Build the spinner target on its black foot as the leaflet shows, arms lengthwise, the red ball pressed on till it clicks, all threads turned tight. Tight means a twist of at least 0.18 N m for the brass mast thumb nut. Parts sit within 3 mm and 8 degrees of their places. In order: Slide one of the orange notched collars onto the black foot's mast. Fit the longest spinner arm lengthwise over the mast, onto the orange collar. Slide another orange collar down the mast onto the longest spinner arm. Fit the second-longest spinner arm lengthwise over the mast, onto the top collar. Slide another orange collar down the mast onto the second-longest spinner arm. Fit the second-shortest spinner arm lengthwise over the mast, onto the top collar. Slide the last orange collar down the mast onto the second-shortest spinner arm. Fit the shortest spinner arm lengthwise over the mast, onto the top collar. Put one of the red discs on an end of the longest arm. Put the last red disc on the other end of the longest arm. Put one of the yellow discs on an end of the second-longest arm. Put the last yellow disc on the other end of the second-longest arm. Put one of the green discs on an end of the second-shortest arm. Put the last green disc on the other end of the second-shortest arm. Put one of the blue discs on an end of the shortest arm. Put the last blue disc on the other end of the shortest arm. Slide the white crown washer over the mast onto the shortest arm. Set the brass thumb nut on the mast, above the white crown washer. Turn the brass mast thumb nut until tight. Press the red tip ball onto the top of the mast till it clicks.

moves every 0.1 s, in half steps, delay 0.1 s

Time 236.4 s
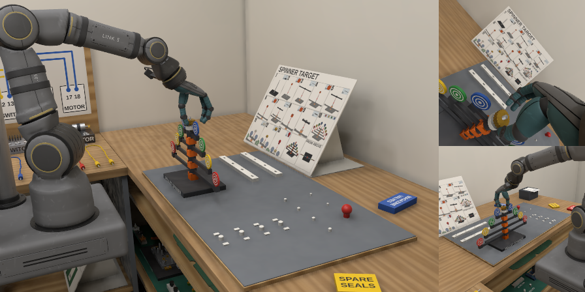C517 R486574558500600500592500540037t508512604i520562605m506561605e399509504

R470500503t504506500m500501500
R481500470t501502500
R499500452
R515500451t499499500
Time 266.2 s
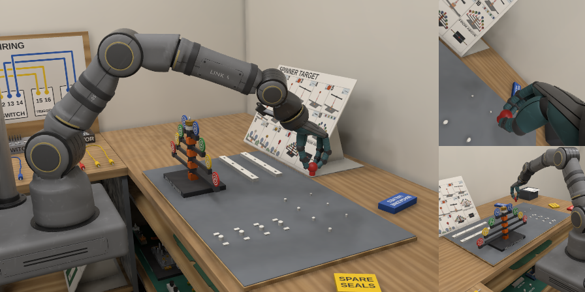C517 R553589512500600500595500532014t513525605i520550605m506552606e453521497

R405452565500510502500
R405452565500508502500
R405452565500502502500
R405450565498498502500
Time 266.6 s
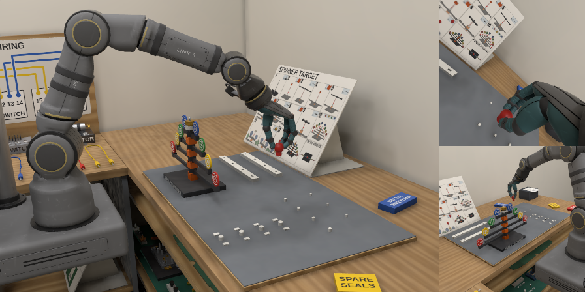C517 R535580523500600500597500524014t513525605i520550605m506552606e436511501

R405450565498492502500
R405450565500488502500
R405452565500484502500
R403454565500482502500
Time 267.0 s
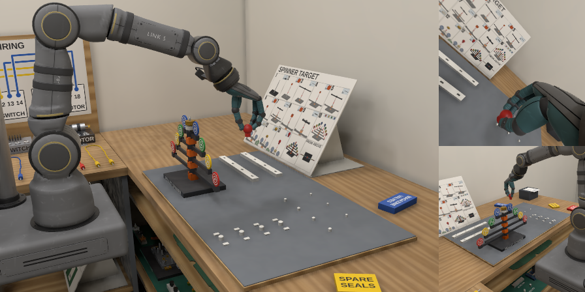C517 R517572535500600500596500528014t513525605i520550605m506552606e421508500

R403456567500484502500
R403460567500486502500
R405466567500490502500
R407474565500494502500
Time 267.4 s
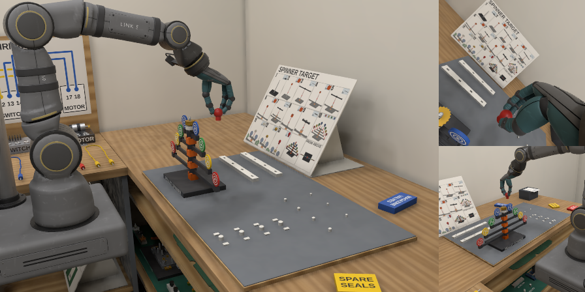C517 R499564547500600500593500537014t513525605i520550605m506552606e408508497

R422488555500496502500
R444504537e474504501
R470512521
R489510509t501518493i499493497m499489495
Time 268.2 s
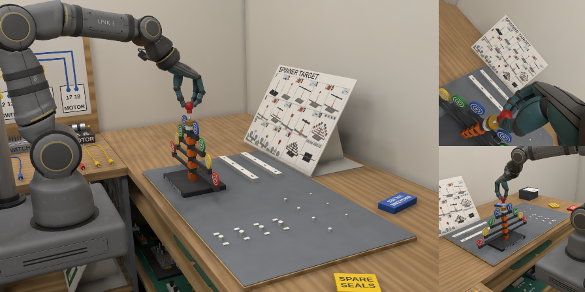C517 R483562558499600499592501540014t513524604i520550605m505552606e400509496

hold
R502500498
hold
R504500498
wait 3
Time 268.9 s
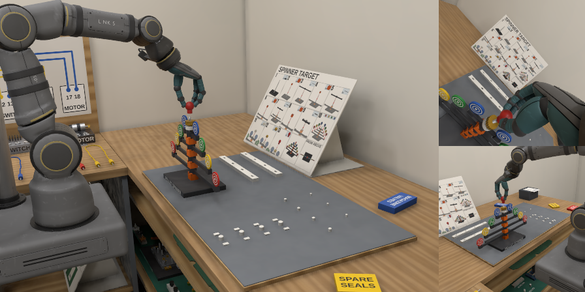C517 R483562558499600499592501540014t512524604i520550605m505552606e400509496

hold
R500504500500500498500
R498510502498500496500
R498512502498500496500
R500512502
R502510500500500498500
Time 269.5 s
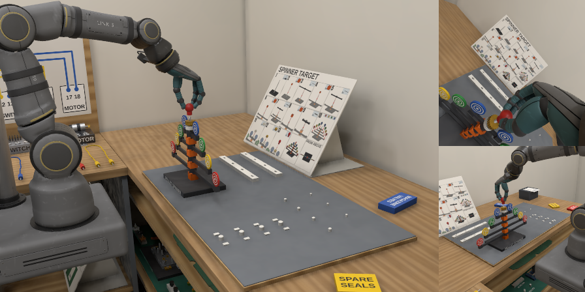C517 R483564559501600499592500540014t512524604i520550605m505552606e400509496

R502510500
R502510500
R502510500
R502512500
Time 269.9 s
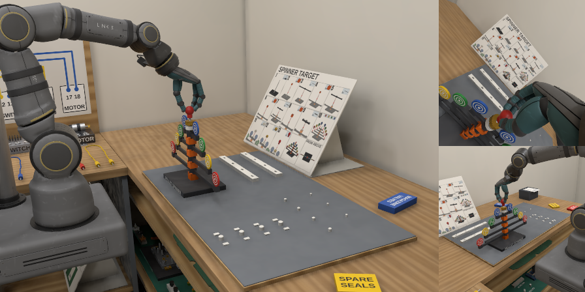C517 R483566559502600499592499540014t512524604i520550605m505552606e400509496

R502512500
R502512500
R502514500t501517495m500490496
R502514498t501519494i499494498
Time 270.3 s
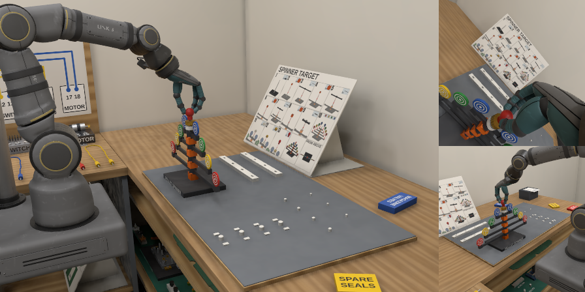C517 R483567559503600499592498540014t512524604i520550605m505552605e400509496

Rt502521493i499493498m499489495
R502500500
hold
hold
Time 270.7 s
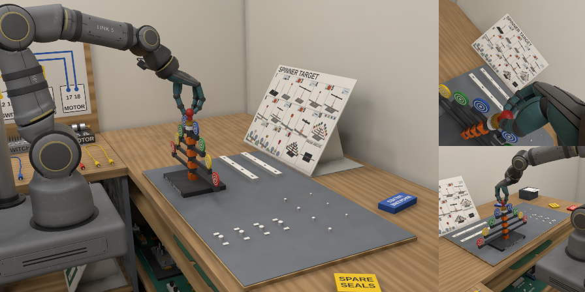C517 R483567559502600499592498540014t512524604i520549605m505552605e400509496

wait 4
R502498500
R502496500
R502494500
R502492500t502519494i499494498m500490496
R502490500t502521493i499493497m500489495
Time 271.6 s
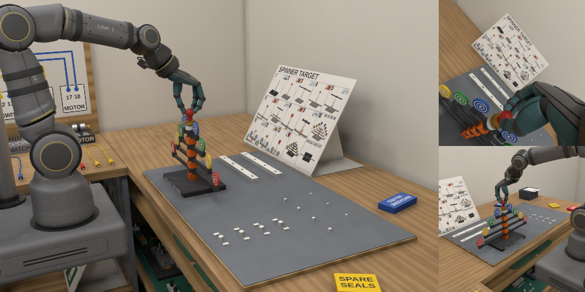C517 R483567559502600499592499540013t512524604i520549605m504552605e400509496

R502500500
Rt502521493m500487495
Ri499494498
hold
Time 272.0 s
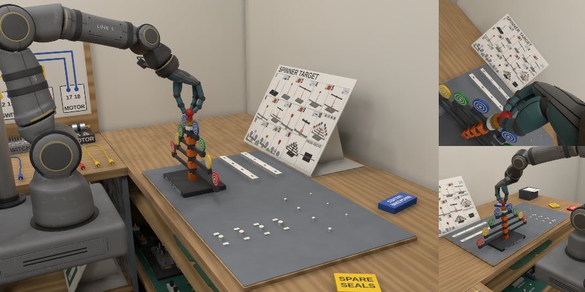C517 R483566559502600499592499540012t512525604i520548604m505552606e400509496

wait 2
Rt502519493i499495498m500488494
Rt501509498i499498499m500495498
Rt500499500i500501500m499500500
Ri500501500m500501500
Rt500499500i500502500m500502500
Rt500498500i500502500m500502500
Rt500497500i500504500m500504500
Rt500491499i500511500m500509499
Rt501488499i500515500m500512499
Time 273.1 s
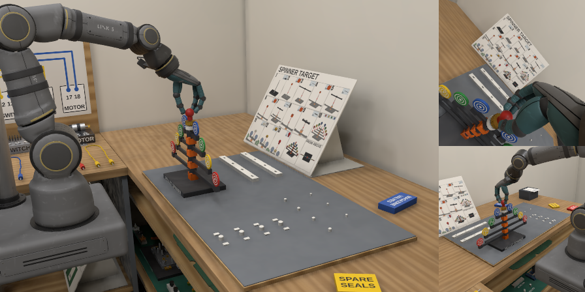C517 R483567559502600499592499540019t512521605i520551604m505555606e400509496

Rt501492500i500513501
Rm501505500
hold
hold
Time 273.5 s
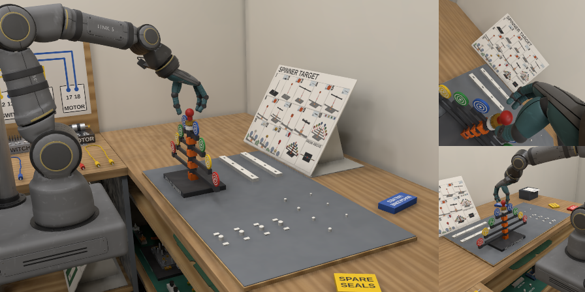C517 R483567559502600499592499540042t513511604i520566605m505567605e400509496

R502484500
R502464498
R503444486
R507436469
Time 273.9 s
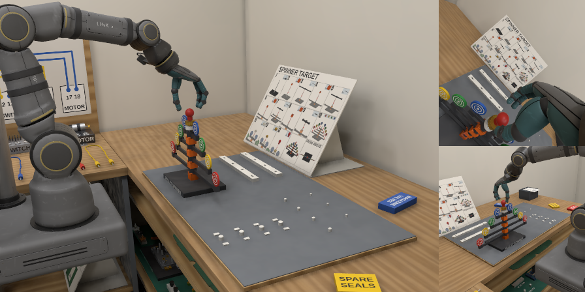C517 R483563559502600499592499540043t513511605i520566606m506567605e400509496

R514446441502500502500
R521464414
R524482396502500504500
R523488392
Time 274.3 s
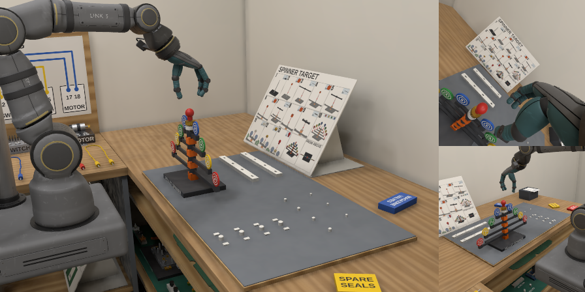C517 R485554547501600500592499540043t513511605i520566606m506567605e396510493

R519490407
R515492429500502502500
R510496457
hold
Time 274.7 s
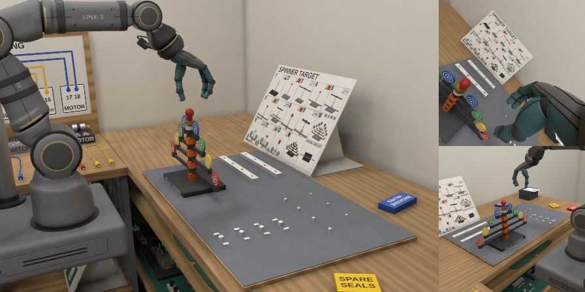C517 R488552531500600501592500540043t513511605i520566606m506567605e393511489

hold
hold
R498494516t500502500i500499500m500499500
R491488533t500507500i500493500m500493500
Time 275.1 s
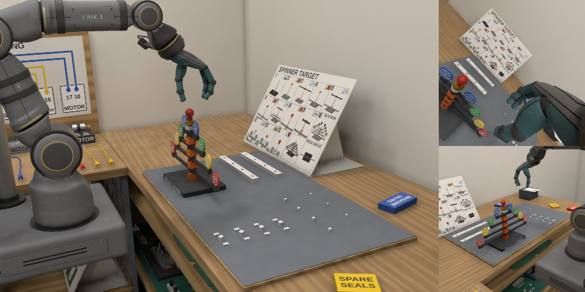C517 R488552530500600500592500540043t513511605i520566606m506567605e393511489

R479492566498500504500t500513500i500488500m500488500
R471500592497498508500t500512500i500488500m500488500
R465506613494498516500t500503499i499498499m500498499
R464510619490500523500t501509497i499495498m499495498
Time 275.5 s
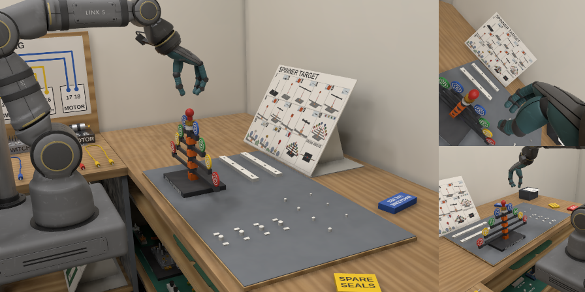C517 R484551543497600499592504540020t513523605i520555606m506555606e394511491

R464516621487500527500t500503500i500498500m500497500
R464522619489500527500t500504500i500496500m500497500
R465534615494500518500t500508498i499495499m500495499
R463548609499500508500t499499500i500500501m500500501
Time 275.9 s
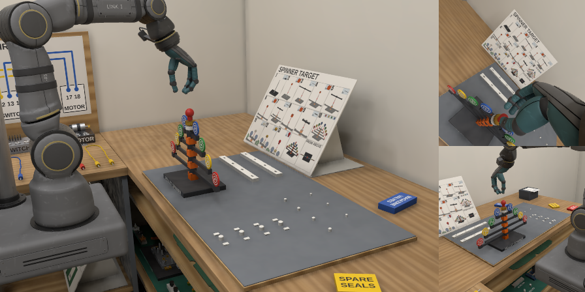C517 R477554565481598491590521539013t513527604i520552605m505553605e407508498

R464566597507500493500t500502500i500499500m500499500
R468582583510498481500t500495502i501502501m500502501
R473598566513500471500t500497501
R479610552515498471500
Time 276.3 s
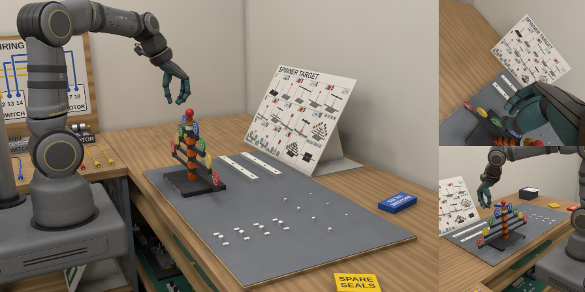C517 R471567582486599493591516539011t513528604i520551605m505552605e416507504

R482612542512498477500i500501500
R485608533509498487500
R490588523
R495564514
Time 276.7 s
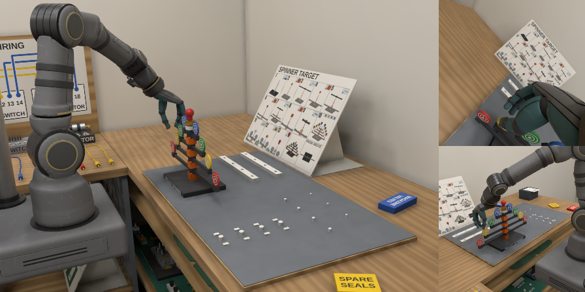C517 R468587590499600499592501540014t513526604i520553605m505553605e421508508

R500534504
hold
hold
hold
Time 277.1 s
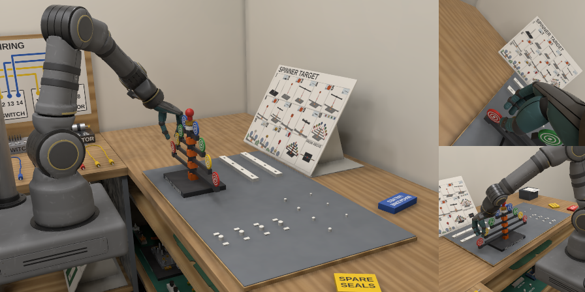C517 R467593591499600500592501540014t513526604i520553605m505553605e425509512

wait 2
R504514504
R503530508500500498500
R501540510
R499538508
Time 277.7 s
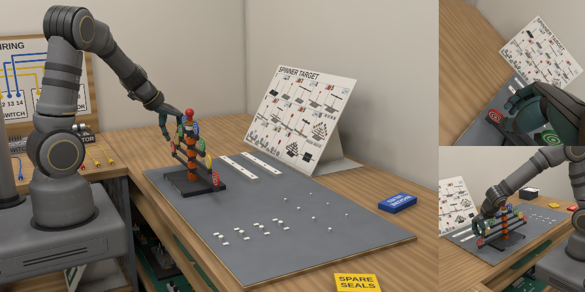C517 R467596592500600500592500540014t513526604i520553605m505553605e426510513

R500524504
hold
hold
hold
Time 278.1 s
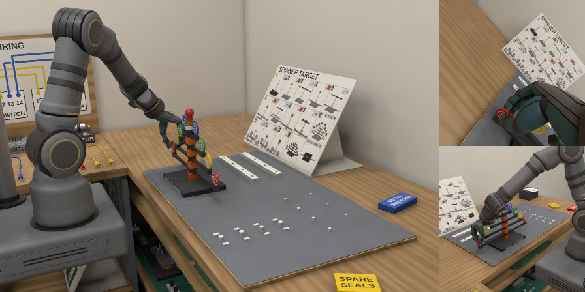C517 R467601593500600500592500540014t513526604i520553605m505553605e429511516

Rt500502500i500497500m500497500
Rt500504500i500495500m500495500
Rt500504500i500495500m500495500
Rt500504500i500495500m500495500
Rt500504500i500495500m500495500
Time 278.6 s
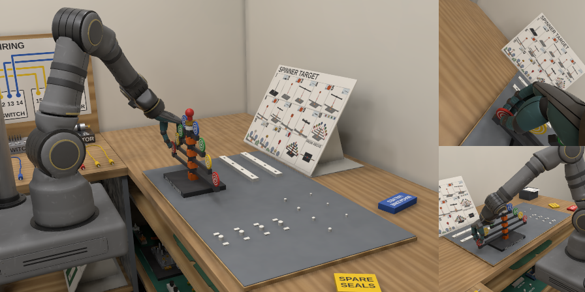C517 R467601593500600500592500540006t513529604i520548605m505548605e429511516

Rt500504500i500494500m500495500
Rt500501500i500496500m500497500
Rt500505498i499497498m500498498
Rt501511496i498496497m499496497
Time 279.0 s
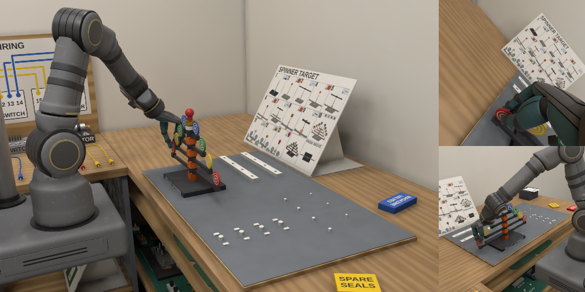C517 R467601593500600500592500540001t513530605i521544606m506545606e429511516

Rt502515494i498496497m499495496
Rt502513495
Ri499493498m500494497
hold
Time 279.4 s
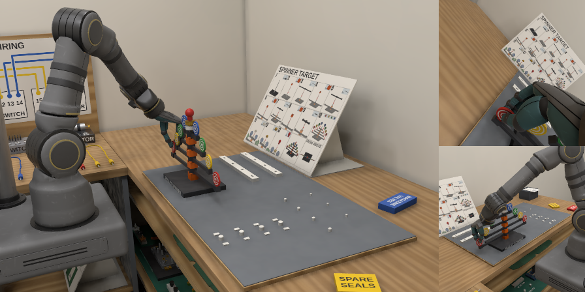C517 R467601593500600500592500540000t513533604i520545605m505545605e429511516

hold
R502500498502496498500
R502500500505492494500
hold
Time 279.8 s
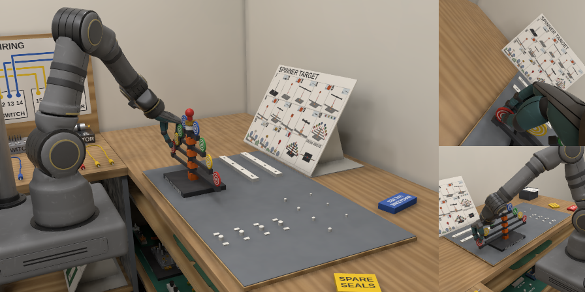C517 R467601593501600500591499541000t513533604i521544606m506545605e429511516

R504500500
hold
R504498500500502500500
hold
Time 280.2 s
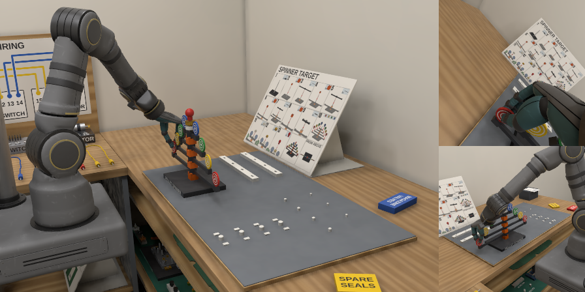C517 R468601593503600502590497543000t513533604i521544606m506545605e428511515

hold
hold
Rt501508497i498496498m499496498
Rt500502500i500499500m500499500
Rt500499500i500501500m500501500
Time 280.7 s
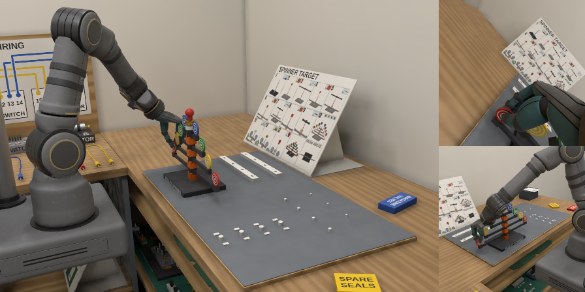C517 R468601594503600502590497543000t513532604i520544606m506545605e428511515

Rt500499500i500501500m500502500
Rt500498500i500502500m500502500
Rt500498500i500503500m500503500
Rt500495500i500507500m500506500
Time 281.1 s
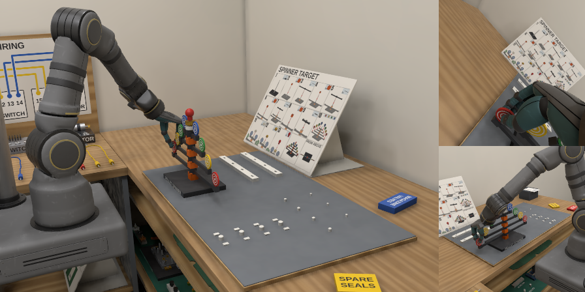C517 R468601594503600502590497543003t513530604i521546606m506547605e428511515

Rt500496500
Rt500498500
hold
R502494498
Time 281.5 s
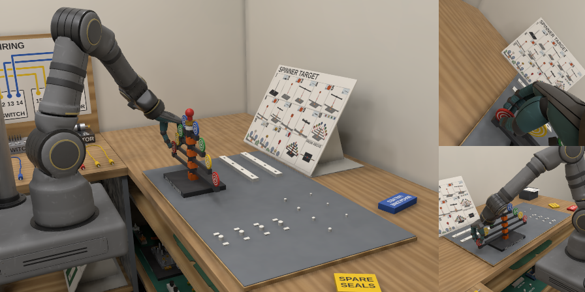C517 R468601594503600502590497543013t513526604i521552606m506552605e428511515

R500476498
R500456498
R502434498
R502418498
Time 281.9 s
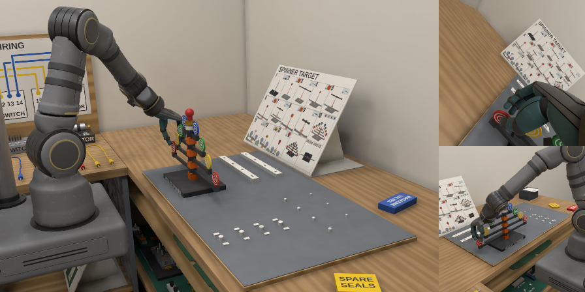C517 R468597593503600502590497543014t513526604i521553606m506552605e427510514

R502398498
R502382498
R502372498
R503370492498502502500
